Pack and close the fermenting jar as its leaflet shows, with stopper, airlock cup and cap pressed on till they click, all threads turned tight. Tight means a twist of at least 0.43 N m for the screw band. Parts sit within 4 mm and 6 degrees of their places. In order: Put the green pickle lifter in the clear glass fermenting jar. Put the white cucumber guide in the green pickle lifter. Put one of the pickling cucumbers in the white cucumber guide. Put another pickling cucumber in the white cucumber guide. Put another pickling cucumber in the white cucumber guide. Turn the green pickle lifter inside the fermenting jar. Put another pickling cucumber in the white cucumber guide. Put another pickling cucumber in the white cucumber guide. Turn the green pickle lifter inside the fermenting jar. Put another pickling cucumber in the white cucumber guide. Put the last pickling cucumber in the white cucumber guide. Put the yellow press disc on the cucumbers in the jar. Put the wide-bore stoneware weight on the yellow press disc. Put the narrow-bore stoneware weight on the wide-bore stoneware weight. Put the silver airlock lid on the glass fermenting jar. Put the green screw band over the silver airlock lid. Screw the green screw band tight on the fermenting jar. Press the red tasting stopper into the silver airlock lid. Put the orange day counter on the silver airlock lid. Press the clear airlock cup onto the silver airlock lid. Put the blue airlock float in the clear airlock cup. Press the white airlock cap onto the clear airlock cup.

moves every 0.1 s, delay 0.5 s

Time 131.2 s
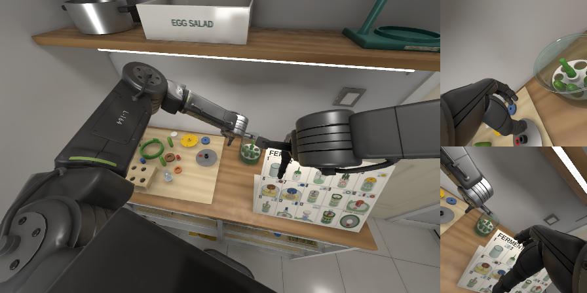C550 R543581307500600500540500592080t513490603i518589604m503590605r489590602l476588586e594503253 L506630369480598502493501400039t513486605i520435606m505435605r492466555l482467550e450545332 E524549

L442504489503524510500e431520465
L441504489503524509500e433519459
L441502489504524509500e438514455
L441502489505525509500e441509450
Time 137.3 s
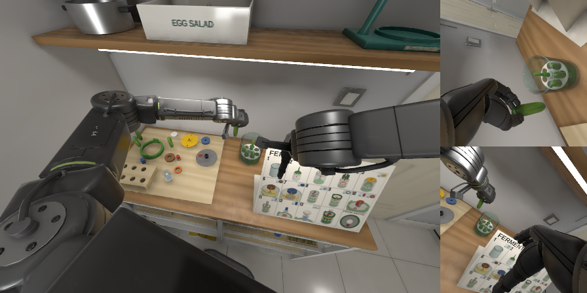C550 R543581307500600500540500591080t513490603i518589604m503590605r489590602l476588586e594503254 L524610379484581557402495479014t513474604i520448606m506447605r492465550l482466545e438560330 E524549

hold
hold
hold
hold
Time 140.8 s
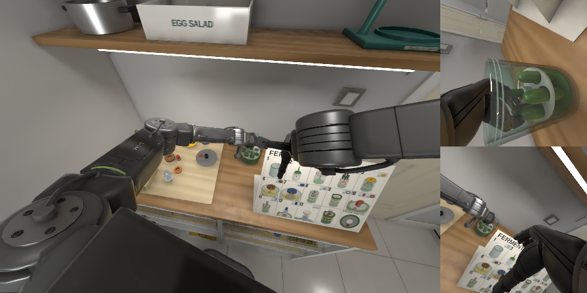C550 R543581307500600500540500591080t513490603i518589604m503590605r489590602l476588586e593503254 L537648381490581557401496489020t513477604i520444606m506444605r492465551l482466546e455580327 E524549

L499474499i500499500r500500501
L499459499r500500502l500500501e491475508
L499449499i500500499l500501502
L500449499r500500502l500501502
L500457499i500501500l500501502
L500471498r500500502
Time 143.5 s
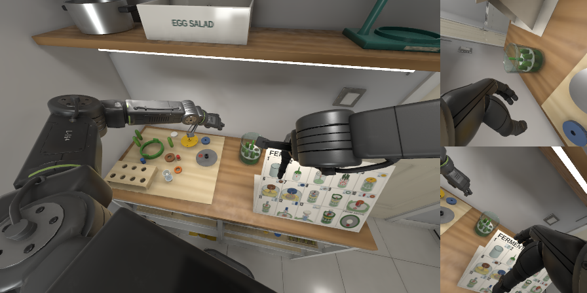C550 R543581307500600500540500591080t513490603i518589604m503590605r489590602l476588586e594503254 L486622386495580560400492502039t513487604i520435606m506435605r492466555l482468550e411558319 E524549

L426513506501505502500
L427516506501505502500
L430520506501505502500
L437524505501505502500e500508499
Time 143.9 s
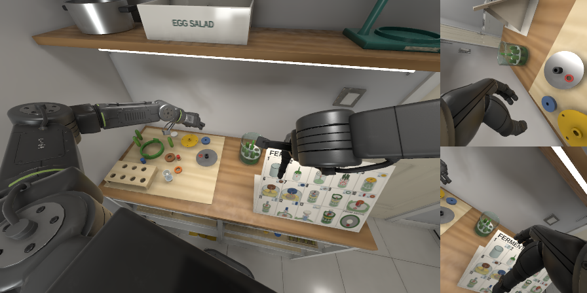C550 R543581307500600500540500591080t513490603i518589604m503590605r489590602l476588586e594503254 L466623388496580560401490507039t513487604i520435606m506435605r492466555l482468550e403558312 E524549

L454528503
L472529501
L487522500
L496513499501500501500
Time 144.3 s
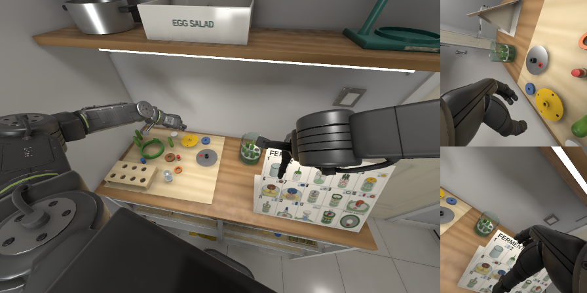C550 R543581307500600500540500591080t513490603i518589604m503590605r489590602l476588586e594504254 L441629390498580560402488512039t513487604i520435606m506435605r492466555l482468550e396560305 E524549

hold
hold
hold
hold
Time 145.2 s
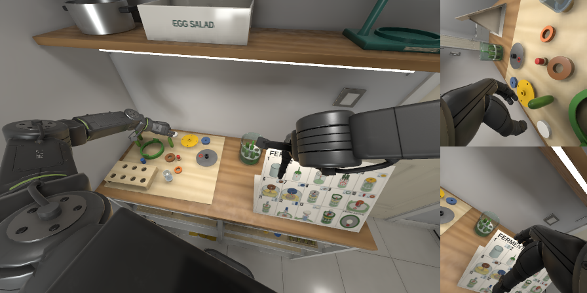C550 R543582307500600500540500591080t513490603i518589604m503590605r489590602l476588586e594504254 L429639391498579561402486515039t513487604i520435606m506435605r492466555l482468550e398564306 E524549

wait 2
L502510498t500497500i500503500m500503500
L503521498t500491500i500509500m500508500
L503529498t500488500i500513500m500512500
L502530498t500498500i500502500m500501500e511522506
L501522498t500494499i500503499m500503499r500500498l501499499e508519503
Lt500498500i500503500m500504500r500500501l501500500
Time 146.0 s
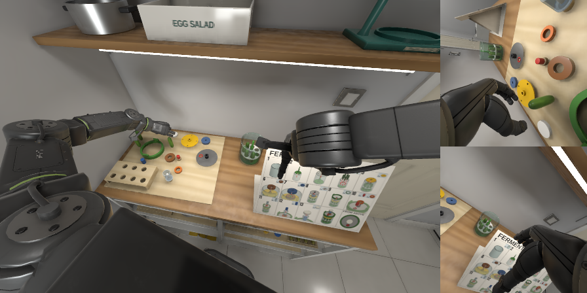C550 R543582307500600500540500591080t513490603i518589604m503590605r489590602l476588586e594504254 L429639391498579561402486515039t513487604i520435606m506435605r492466555l482468550e398564306 E524549

Li500505500m500505500r500500501
Lt500498500m500504500l500500501
Li500501499m500500499
Lt501494499i500502499m499501499r500500498l500499498
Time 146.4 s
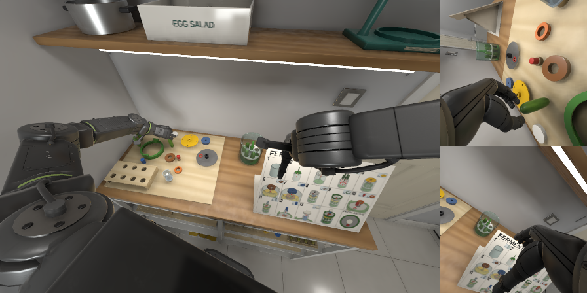C550 R543582307500600500540500591080t513490603i518589604m503590605r489590602l476588586e594504254 L430647391498579561402486515023t513478604i520443606m506442605r492466555l482468550e401570308 E524549

Lt501495499l500500498
Lt501494499i499504499m500502500r500500497
L501497499r500500497l500500498
L501486499
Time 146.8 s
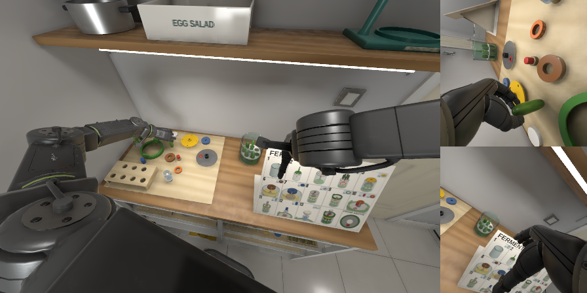C550 R543581307500600500540500591080t513490603i518589604m503590605r489590602l476588586e594503254 L430649391498579561402486515018t512477604i520446606m506447605r492466556l482467550e401571307 E524549

L502473499i500505499r500500498l500500498
L508458498500501500500m500502499r500499498l500499498
L518451497500502500500t500497499i500504499m500501499
L535455496500505499500m500501500l500499500
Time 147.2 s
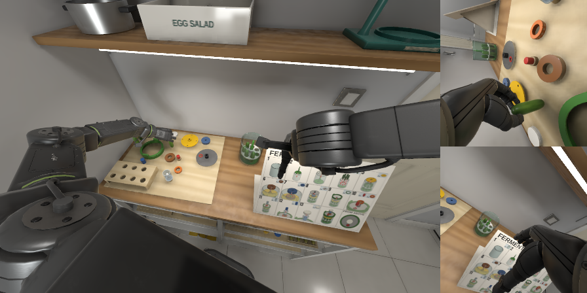C550 R543581307500600500540500591080t513490603i518589604m503590605r489590602l476588586e594504254 L430649391498579561402486515015t513475604i520446605m505448604r492466553l482467548e401571307 E524549

L551465495500507499500t501496499
L564473494500508499500
L570478494500508499500
L572480493500509499500
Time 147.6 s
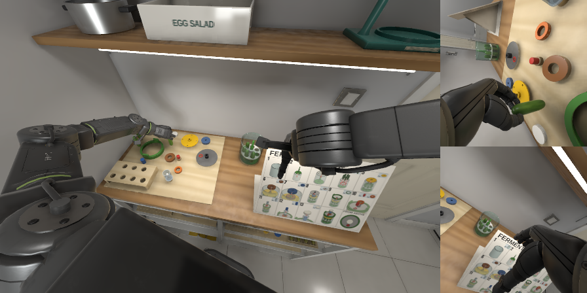C550 R543581307500600500540500591080t513490603i518589604m503590605r489590602l476588586e594503253 L430643391498579561402486515015t513475604i520446605m506448605r492466551l482467546e399568306 E524549

L573481492499509499500
L573482492499509499500
L573482492499509500500
L573483493500509499500
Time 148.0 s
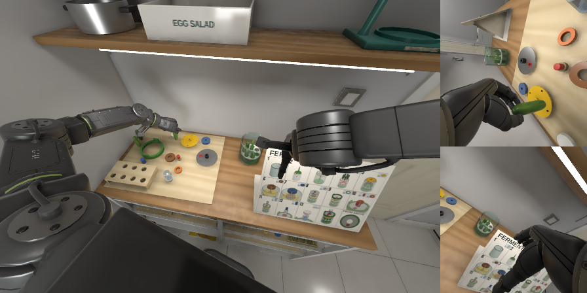C550 R543581307500600500540500591080t513490603i518589604m503590605r489590602l476588586e594504254 L443632391502579561403486521015t512475604i521447605m506448605r492466550l482466546e398563306 E524549

L573484493500509500500e535498526
L573484492500509499500e538497526
L573483492500509499500
L573483492500509499500
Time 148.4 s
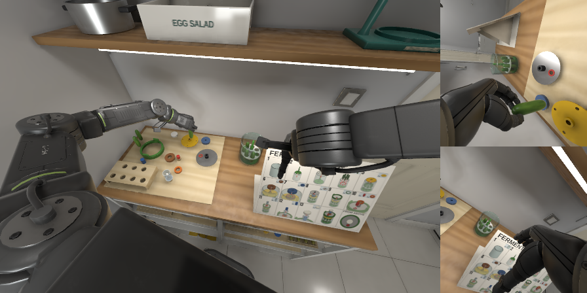C550 R543581307500600500540500591080t513490603i518589604m503590605r489590602l476588586e594503254 L468626389509580560406487531015t513475604i521447605m506448605r492466550l482466546e405564313 E524549

L573482492499509499500
L573481492499509500500
L572479492500509500500e555495520
L572477492500509500500e557494517
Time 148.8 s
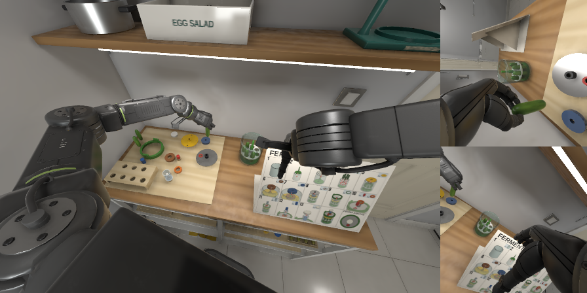C550 R543581307500600500540500591080t513490603i518589604m503590605r489590602l476588586e594503253 L487621387514580559409488539015t513475604i521446605m506448605r492466550l482466546e413563319 E524549

L571477492500509499500e559493514
L570479492500509499500t502495499m499502499r499500501
L565485493500508499500r499500500
L548499494500506499500t502494499i499504499
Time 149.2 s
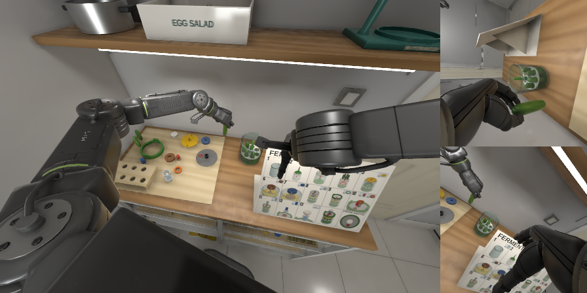C550 R543581307500600500540500591080t513490603i518589604m503590605r489590602l476588586e594503254 L513616385521580556413489549015t513475604i521446605m506448605r492466550l482466546e431563328 E524549

L530512495l500500499
L513515497r500499499
Lt500496499
Lm500501500
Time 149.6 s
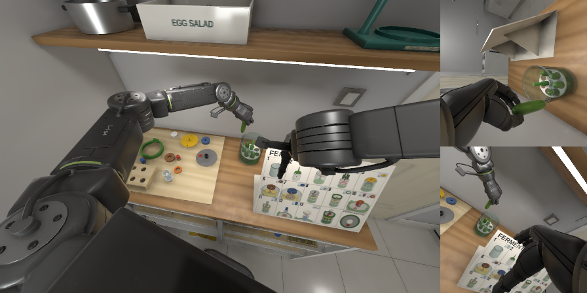C550 R543581307500600500540500591080t513490603i518589604m503590605r489590602l476588586e593503253 L534609384526581553418489557015t513475604i521446605m505448605r492466550l482466546e448561332 E524549

Lr500500501l501501501
hold
Li499504499
hold
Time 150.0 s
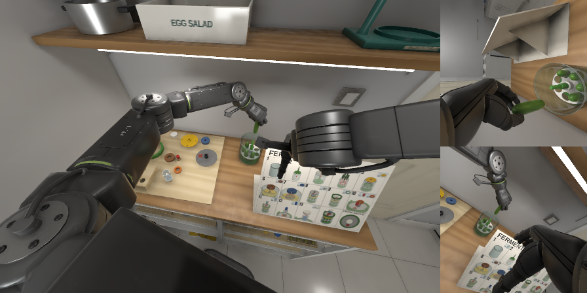C550 R543581307500600500540500591080t513490603i518589604m503590605r489590602l476588586e593503253 L544611383529581552421490560014t514474604i520446605m505449604r491465550l482466545e455563332 E524549

hold
L499499498
L498499498
hold
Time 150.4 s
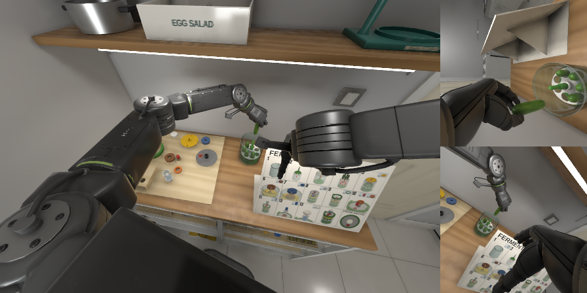C550 R543581307500600500540500591080t513490603i518589604m503590605r489590602l476588586e594503253 L544613383529581552421490560015t513475604i520446605m505449605r491465550l482467546e456564332 E524549

hold
hold
hold
L499511498500503499500
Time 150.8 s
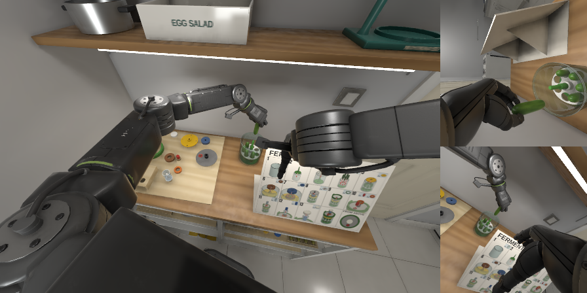C550 R543581307500600500540500591080t513490603i518589604m503590605r489590602l476588586e593503253 L544613383529581552421490560015t513475604i520446605m505449605r491465551l482467546e456564332 E524549

L499525498500505498500
L499543498e510525494
L499555498
L499563498
L499565497501500500500
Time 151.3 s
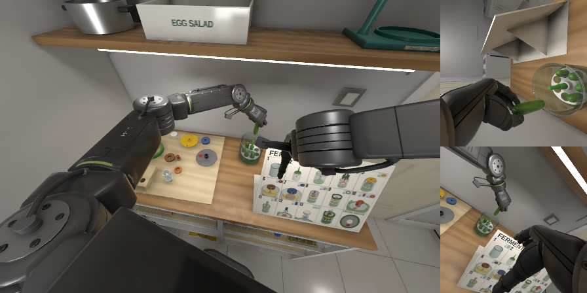C550 R543581307500600500540500591080t513490603i518589604m503590605r489590602l476588586e593503253 L544613383529580552421490560015t513475604i520446605m505449605r491465551l482467546e455564332 E524549

L500558497t499495499
L499548497m501501499
L499535498t499494498m501502499r500500499l500499499
L499525497t501494498
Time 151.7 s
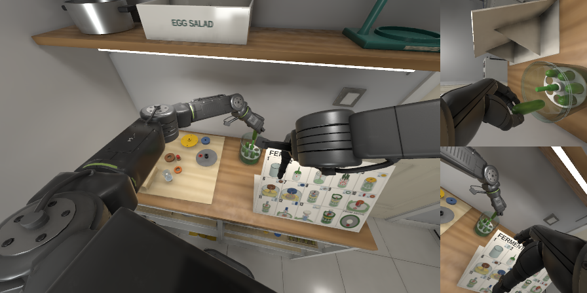C550 R543581307500600500540500591080t513490603i518589604m503590605r489590602l476588586e593503253 L544628383533580550423492563015t513475604i520446605m505449605r491465551l482467546e459573330 E524549

L500514498
L499507498t501496499
hold
Lr500500501l500501501
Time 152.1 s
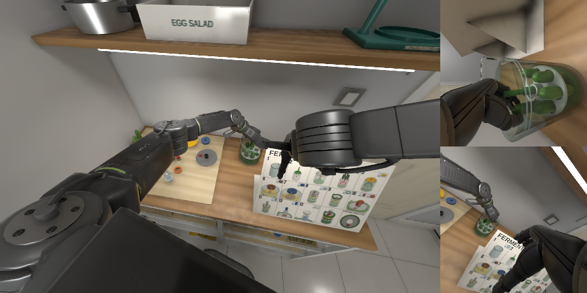C550 R543581307500600500540500591080t513490603i518589604m503590605r489590602l476588586e593503253 L544643382533580551423491563015t512475604i520446605m505448605r491465551l482467546e463581327 E524549

hold
Lt501495499
Lt501496499
Lt500499500i500501500m500501500
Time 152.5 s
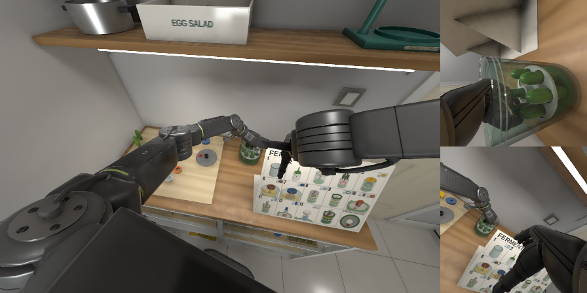C550 R543581307500600500540500591080t513490603i518589604m503590605r489590602l476588586e593503254 L544648382533580551423491563014t512474604i520446605m506448604r491465550l482466545e467584325 E524549

Lt500501500i500499500m500499500
Lt500501500i500498500m500498500
Lt500502500i500498500m500497500
Li500498500m500498500
Lm500498500
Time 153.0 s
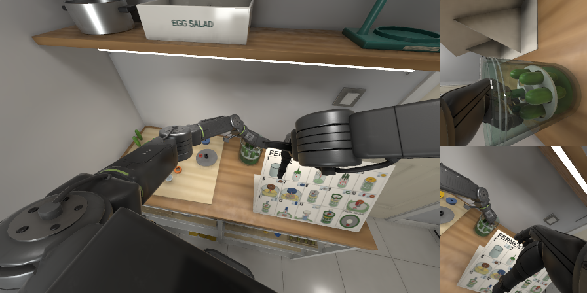C550 R543581307500600500540500591080t513490603i518589604m503590605r489590602l476588586e593503254 L544648382532580551423491563014t513475604i520446605m506449604r492465551l482467546e467585325 E524549

Lm500498500r500500502l500500501
L499498499
L500488500l500500502
L500475500r500500502
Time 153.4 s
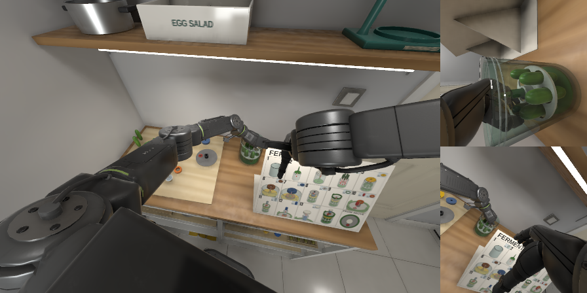C550 R543581307500600500540500591080t513490603i518589604m503590605r489590602l476588586e594503254 L544648382532580551423491563018t512476604i520445606m506447605r492465551l482467546e467585325 E524549

L500458499m500499501e483476512
L499448498l501500501e480470514
L499448497r500500501l501500501e483470512
L499456497
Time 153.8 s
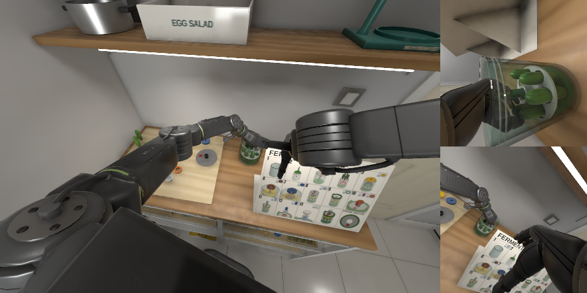C550 R543581307500600500540500591080t513490603i518589604m503590605r489590602l476588586e594503254 L544648382532580551423491563021t512477604i520443606m506444605r492465552l481467547e466584325 E524549

L499471498l500500501
Lr500501501
hold
hold
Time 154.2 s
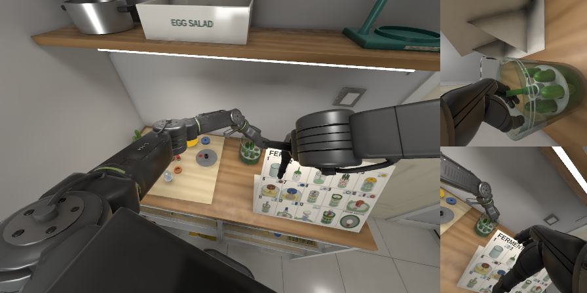C550 R543581307500600500540500591080t513490603i518589604m503590605r489590602l476588586e593503253 L544639382532580551423491563021t512477604i520443606m506443605r492465554l481467548e462579327 E524549

L500498498
hold
L500498498
R500501499
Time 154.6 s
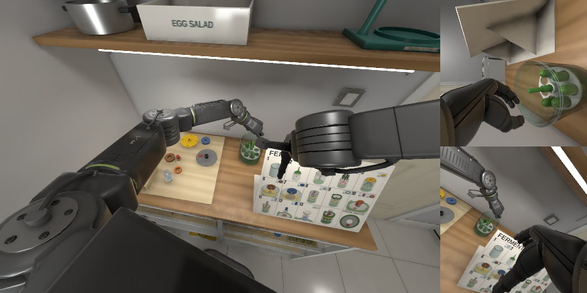C550 R543582307500600500540500591080t513490603i518589604m503590605r489590602l476588586e594503254 L544628382532580551423491563022t512477604i520443606m506443606r492465555l482467549e458573330 E524549

R500504499e502508501 L500498499e502502501
R500509499e502512501 Le501504501
R500513499e502517500 Le499507502
R500516499e501519500 Le498509502
R500520498e501522500 Le498510503
R500523498e500525500 Le498512503
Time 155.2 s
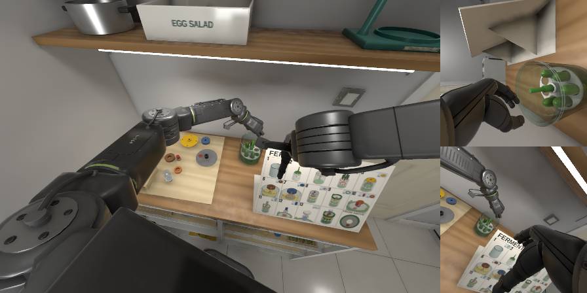C550 R543582307500600500540500591080t513490603i518589604m503590605r489590602l476588586e593503254 L544627382532580551423491563022t512477604i520443606m506443606r492466555l482467550e458573330 E524549

R500526498e500528500 Le498513503
R500528499e500530501 Le498514503
R500528499e500530501 Le498515502
R499528499e500530501 Le499515502
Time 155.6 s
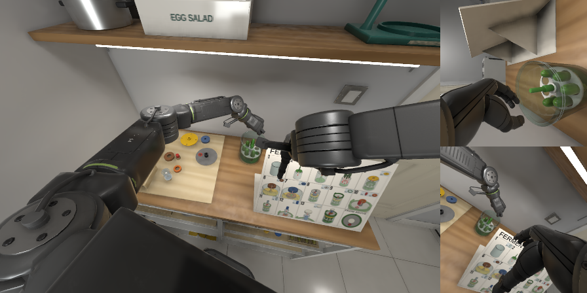C550 R543582307500600500540500591080t513490603i518589604m503590605r489590602l476588586e594504254 L544624382532580551423491563022t512477604i520443606m506443606r492466555l482467550e457571330 E524549

R499528499e500530501 Le499515502
R499527498e501529501 Le500514502
R500525498e501527500 Le500514501
R500522498e501524500 L500499498e501512501
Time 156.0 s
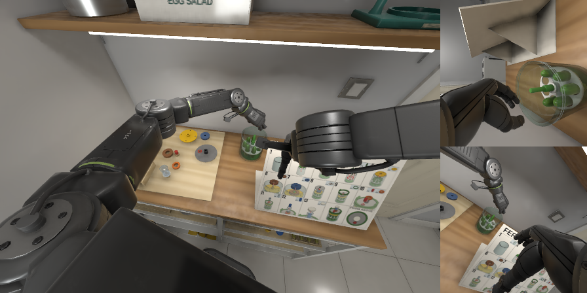C550 R543581307500600500540500591080t513490603i518589604m503590605r489590602l476588586e594505254 L544615382532580551423491563022t512477604i520443606m506443606r492466555l482467550e455566332 E524549

R500518499e501520500 Le501511501
R500514499e501516501
R500509499e501511501 L500500499
hold
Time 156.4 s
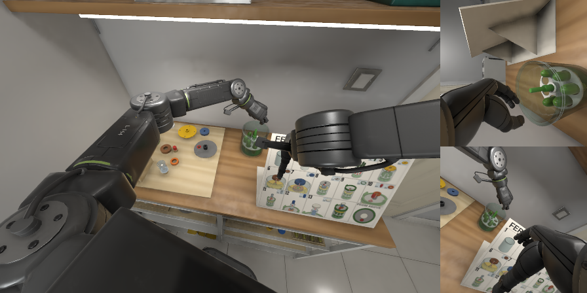C550 R543581307500600500540500591080t513490603i518589604m503590605r489590602l476588586e594504254 L544607382532580551423491563022t512477604i520443606m506443606r492466555l482467550e454562332 E524549

hold
hold
L499499498
L499498497497498501500
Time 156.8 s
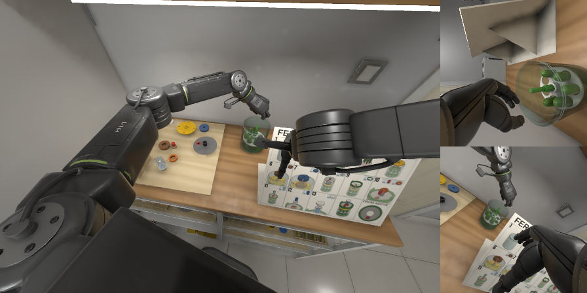C550 R543581307500600500540500591080t513490603i518589604m503590605r489590602l476588586e594504254 L544600382532580551423491563022t512477604i520443606m506443606r492466555l482467550e454558332 E524549

L499496496494496503500
L499495494489493505500
L499494493486491507500
L499495492483490508500
L498496492482489509500
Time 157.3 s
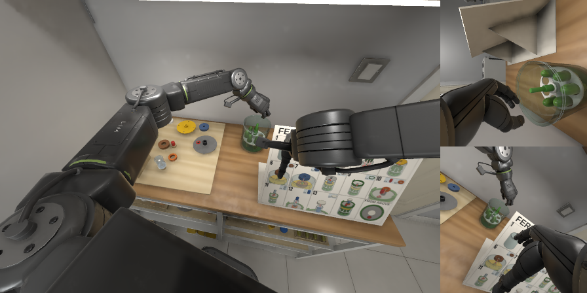C550 R543581307500600500540500591080t513490603i518589604m503590605r489590602l476588586e594504254 L544599382532580551423491563022t512477604i520443606m506443606r492466555l482467550e454558332 E524549

R500500499 L498497492481489509500
L497500491481489508500
L498502491481489508500
L497504491481488507500
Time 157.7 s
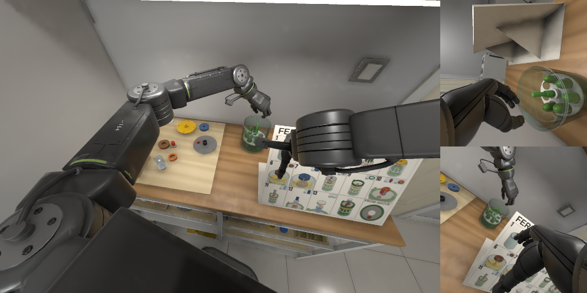C550 R543581307500600500540500591080t513490603i518589604m503590605r489590602l476588586e594504254 L543598381525587543419494559022t512477604i520443606m506443606r492466555l482467550e456556332 E524549

L498506492481489507500
L497509493482489507500
L498514493485491506500
L498522494488493504500
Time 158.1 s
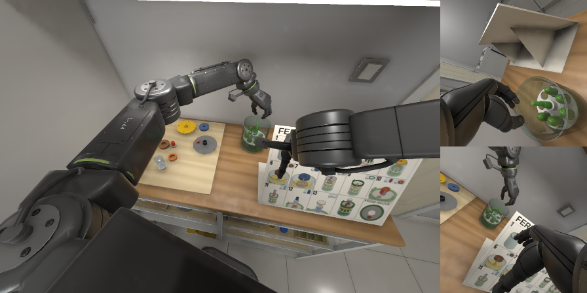C550 R543581307500600500540500591080t513490603i518589604m503590605r489590602l476588586e594504254 L542598378513595527413497550022t512477604i520443606m506443606r492466555l482467550e461554332 E524549

L499532495e514516497
L499540497496498501500e513519495
L499540498499499501500
L499533499
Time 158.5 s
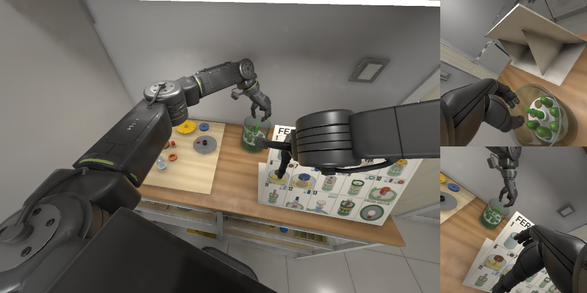C550 R543581307500600500540500591080t513490603i518589604m503590605r489590602l476588586e594504254 L541601376502600506408500538022t512477604i520443606m506443606r492466555l482467550e468555331 E524549

L499521498
hold
L499504498
hold
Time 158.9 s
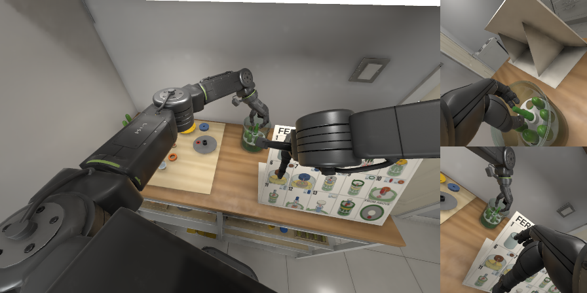C550 R543581307500600500540500591080t513490603i518589604m503590605r489590602l476588586e594504254 L541612375500600500406501535022t512477604i520443606m506443606r492466555l482467550e471560330 E524549

hold
hold
Lt500498500i500504500m499504500
Lt500496500i500506500m499506500
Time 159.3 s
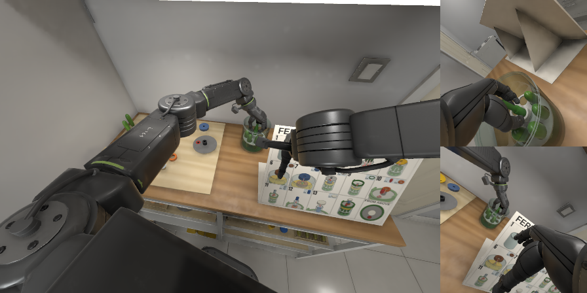C550 R543581307500600500540500591080t513490603i518589604m503590605r489590602l476588586e594504254 L541617375500600500406500535022t512477604i520443606m506443606r492466555l482467550e472563330 E524549

Li500506500
Lt500496500i500505499m500505499
Lt500496500i500502499m500501499
Lt500498499i499503499m500503499
Lt501492497i499506498m500505497r500500498l501500499
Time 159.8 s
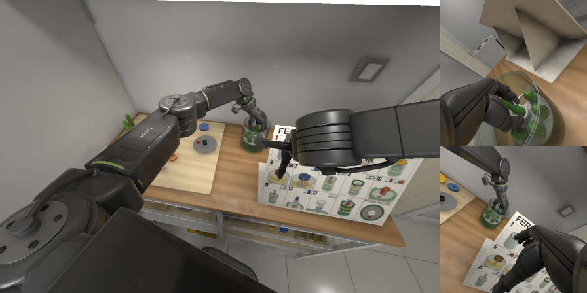C550 R543581307500600500540500591080t513490603i518589604m503590605r489590602l476588586e594504254 L541617375500600500406500535017t512476604i520446606m505446606r492466555l482467550e472563330 E524549

Lt502486494i498510497m500509496l501500498
Lt502483494i498510497m500509496r500500497
Ll500500498
Lr500500498l500500498
Lr500500498
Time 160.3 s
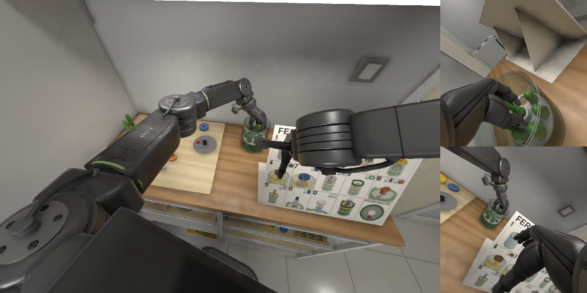C550 R543581307500600500540500591080t513490603i518589604m503590605r489590602l476588586e594504254 L541617375500600500406500535011t513473604i520449605m505448605r492466555l482467550e472563330 E524549

Lt501485494m499509496r500500498l501500498
hold
Lr500500498l500499498
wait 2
Lr500499498l500499499
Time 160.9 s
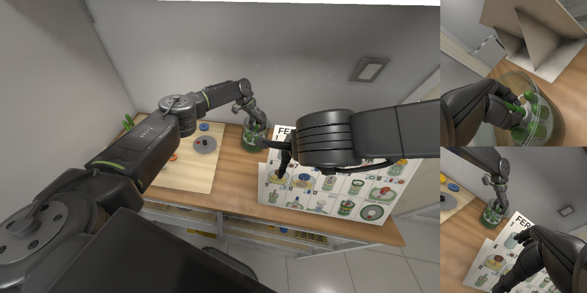C550 R543581307500600500540500591080t513490603i518589604m503590605r489590602l476588586e594504254 L541617375500600500406500535008t513471604i520450605m505450605r492466552l482467546e472563330 E524549

L499498497
hold
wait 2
Li499509496r500499499l500500499
hold
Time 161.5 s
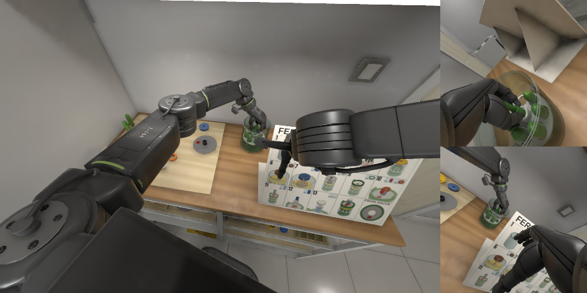C550 R543581307500600500540500591080t513490603i518589604m503590605r489590602l476588586e594504254 L541618375500600500406500535008t513471603i520451605m504450605r492466549l482466544e472563330 E524549

hold
L499496498
L498495498500499500500
L498495498500497500500
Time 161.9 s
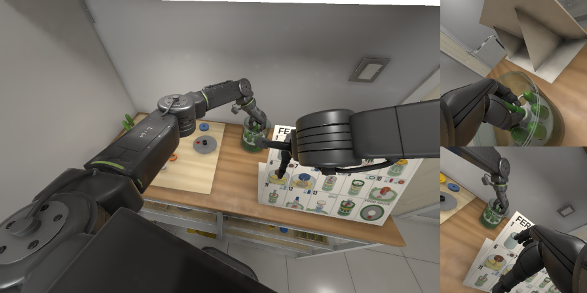C550 R543581307500600500540500591080t513490603i518589604m503590605r489590602l476588586e594504254 L541617374500600500406500534008t513471603i520451605m504450605r492465548l482465543e472563330 E524549

L499496498500493500500
L499497498500488500500
L499498498500483500500
L499498497500476499500
